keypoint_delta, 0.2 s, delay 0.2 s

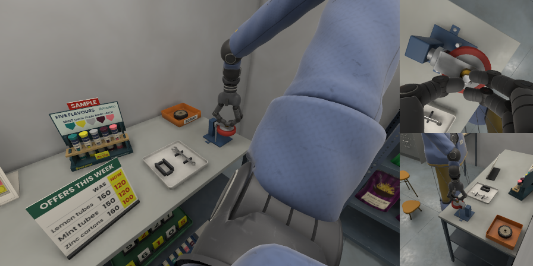R 138 452 747, 0 100 0, 92 0 -40, 2, tips 0 -15 159, 15 13 161, -15 6 158. Base. Head -62 34. Camera 580, 0 56 83, 100 0 0

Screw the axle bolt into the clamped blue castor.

R496501502512499509484500494t500505497i500493496m500500500 E500500
